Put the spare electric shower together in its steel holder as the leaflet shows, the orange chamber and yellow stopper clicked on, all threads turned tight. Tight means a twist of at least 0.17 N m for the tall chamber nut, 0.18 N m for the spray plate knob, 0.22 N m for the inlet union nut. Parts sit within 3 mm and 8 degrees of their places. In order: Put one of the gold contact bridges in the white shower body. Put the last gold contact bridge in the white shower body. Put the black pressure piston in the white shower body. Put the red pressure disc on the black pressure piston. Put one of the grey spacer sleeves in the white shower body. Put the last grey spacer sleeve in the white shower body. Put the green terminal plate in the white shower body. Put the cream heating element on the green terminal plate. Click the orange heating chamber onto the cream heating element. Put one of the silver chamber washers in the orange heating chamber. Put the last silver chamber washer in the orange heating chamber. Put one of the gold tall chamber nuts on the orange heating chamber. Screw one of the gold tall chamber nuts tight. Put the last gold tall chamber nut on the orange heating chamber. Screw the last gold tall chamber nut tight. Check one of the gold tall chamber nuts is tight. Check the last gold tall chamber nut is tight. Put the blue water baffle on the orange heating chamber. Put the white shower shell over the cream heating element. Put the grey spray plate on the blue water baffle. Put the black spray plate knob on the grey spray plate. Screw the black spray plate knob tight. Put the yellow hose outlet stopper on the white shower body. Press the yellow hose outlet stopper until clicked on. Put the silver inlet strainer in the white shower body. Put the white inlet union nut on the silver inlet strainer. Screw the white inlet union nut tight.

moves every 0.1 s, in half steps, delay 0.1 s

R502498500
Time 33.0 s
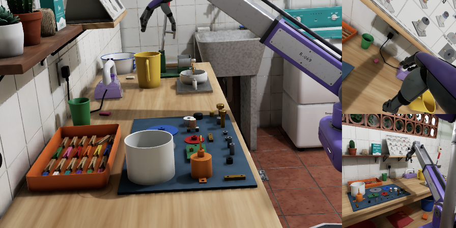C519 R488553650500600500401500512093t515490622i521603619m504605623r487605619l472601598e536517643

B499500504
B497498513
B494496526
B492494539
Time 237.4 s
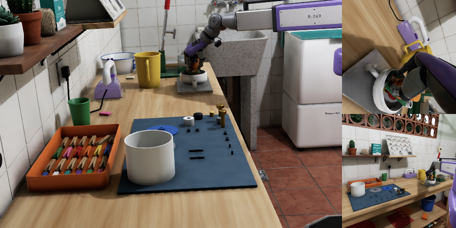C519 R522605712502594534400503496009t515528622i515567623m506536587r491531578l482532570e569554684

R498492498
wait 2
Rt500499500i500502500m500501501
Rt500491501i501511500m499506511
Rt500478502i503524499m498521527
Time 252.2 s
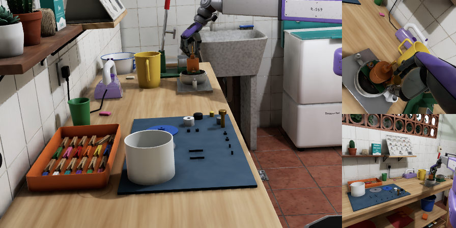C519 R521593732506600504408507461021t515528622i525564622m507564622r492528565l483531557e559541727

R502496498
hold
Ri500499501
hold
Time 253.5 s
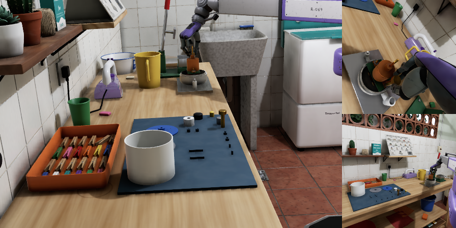C519 R522593732506600503414507450017t515531622i524563623m506562623r492531575l483531566e558541729

R500498498500532500500r500499496l501499496
R500498498500562500500t501515495r500499496l501499496
R500498498502590500500r500499496l501500497
R502498498502610500500t502517494i498492498m500493497r500499496l501500497
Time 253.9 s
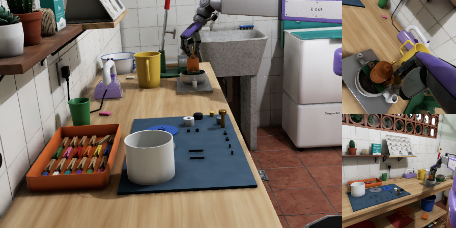C519 R522593732507600501401507485016t514531622i524562623m506562623r492529571l484530561e562541721

R502498500502616500500t503519493i498491498m500491497r500499496l500500498
R502498500502618500500t503520492i498490498m499490496r500499496l500500498
R502498498502620500500m499490496r500499496l500501499
R502498498502608500500t501510497i499495499m500495498r500500499
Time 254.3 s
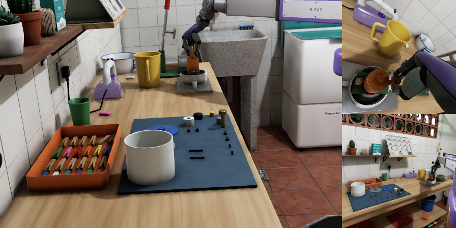C519 R522593732506600495420508560016t514531622i524563623m506562623r492528567l484530558e562541705

R502498500502586500500t500499500i500501500m501500500r500501502l500500501
Ri500501500m501501500
R500498498502494498500i500501500m500501500
R500500496502444498500t501500500i500501500m500501500
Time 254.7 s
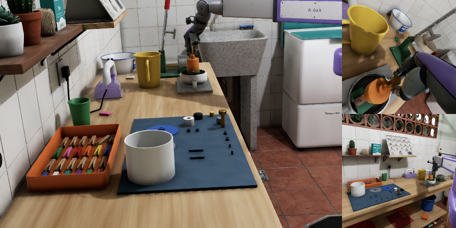C519 R522593732504600494445507583020t514529622i524564623m507564623r492529569l483530559e558541699

R500500498500408500500t501499500i500502500m500501500
R500498498500390500500t500498500i500502500m500502500
R500496498500384502500
R500496498500382502500
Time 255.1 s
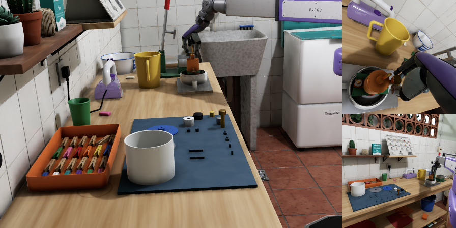C519 R522593732507600498405508531024t514527622i524566623m507566623r492529569l483530559e564541710

R500498498498380502500r500501503l500501505
R500498498498392502500t501506500i500496500m500495500r499502509l499502512
R500498498498414502500t501507500i500495500m500494500
Rt501504499i499494499m500494499
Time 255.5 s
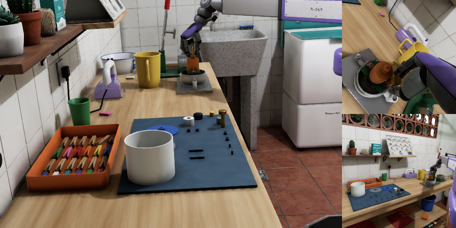C519 R522593732506600504408507461019t515529623i524564623m507563624r491531577l482531568e560541726

R500498498498504500500t500503499i499499500m500498499
R502498498498554498500t500510497i499497500m499495498r500500498l500501500
R502498498500590498500t501518494i499493499m499492497r500499496l501500497
R502498500500610500500t503521493i499490498m499490496l502499496
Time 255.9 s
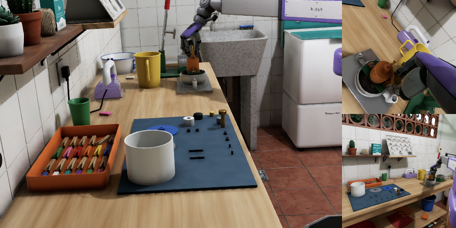C519 R522593732507600501403507476018t514530622i524563623m506563623r491531578l482532570e561541725

R502498500502618500500m500490496r500499496l502499496
R502498498502620500500i498491498r500499496l501499496
R502498498502618500500t503519493r500499496l501499496
R502498498502608500500t502510497i499496499m499495498r500500499l500500499
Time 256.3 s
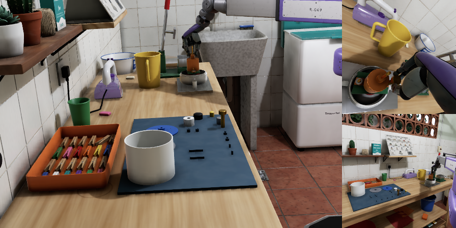C519 R522593732506600495420508560016t514531622i524562623m507562623r491530573l483530563e562541705

R502498498502586500500t500500499i501500500m499500500r500501502l500501503
Rt500499500m500501500l500500503
R500498498502494498500i500501500l500500502
R500498498502446498500t501500500m500501500
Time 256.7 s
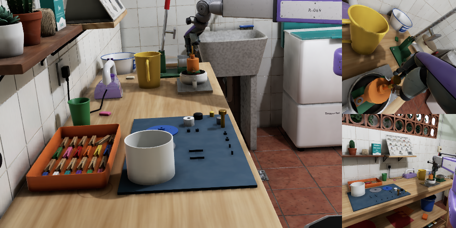C519 R522593732504600494445507583020t513529622i525564623m506564624r491531575l483530565e558541699

R500498498500408500500t501499500i499501500m500501500
R500498498500390500500t500497499i500503500m500503499
R500498498500382502500t500497500i500503500m500503499
R500498498500380502500t500499500i500502500m500502500
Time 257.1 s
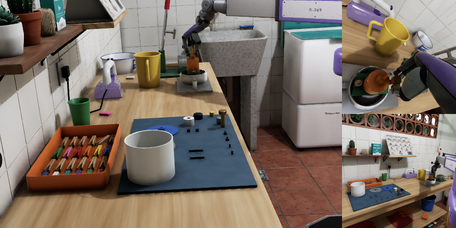C519 R522593732507600498408508540024t514527622i525566623m506566623r491531575l483530565e563541707

R500496498498380502500r500500501l500501502
R500496498498392502500t501505500i499495500m500496500r500501503l499502505
R500496498498414502500t501507500i499494500m500494500
R500498498498456500500i499494500m500494500r500500501
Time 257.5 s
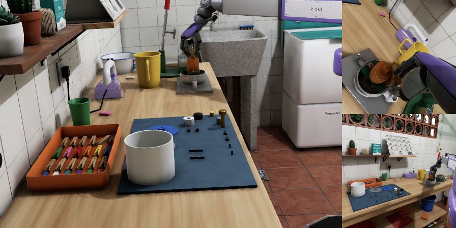C519 R522593732506600503406507466021t514529622i524565623m506565623r491531578l482532568e561541723

R500498498498506500500t500500499i500499500
R500498498498554500500t500508497i499496499m500497498r500499498
R502500498498590500500t501516495i499493499m500494497r500499496l501499497
R502498500500610500500t503521493i498490498m499492496
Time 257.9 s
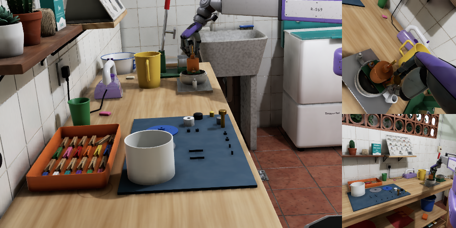C519 R521593732507600501403507476018t514530622i524563623m506563623r491531578l482532570e561541725

R502498500502618500500r500499496l502499496
R502498498502618500500t504518493m500491496r500499496l502500496
R502498498502618500500r500499496l502500496
R502498498502606500500t502509497i499495499m500496498r500500499l500500499
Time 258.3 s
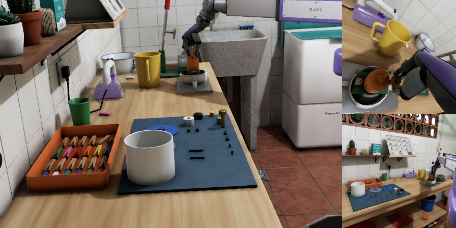C519 R522593732505600495420507560016t514531622i524563623m506562623r492530573l484531563e563541705

R502498498502586500500t499500500i500499500m499500500r500501502l499500502
R500498498502544498500t500499500i500501500m499501500
R500498498502496498500l500500502
R500498498502446498500t501500500i500501500m500501500
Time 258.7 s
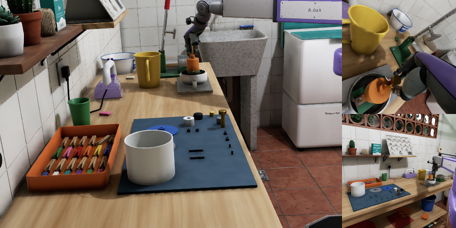C519 R522593732503600494447507584019t512529622i524564623m505563623r492531575l483531565e558541698

R500498498500410500500t501499500i500501500m500501500l500500501
R500498498500390500500t500498500i500503500m500503500
R500498498500382502500
R500498498498382502500t500499500m500501500
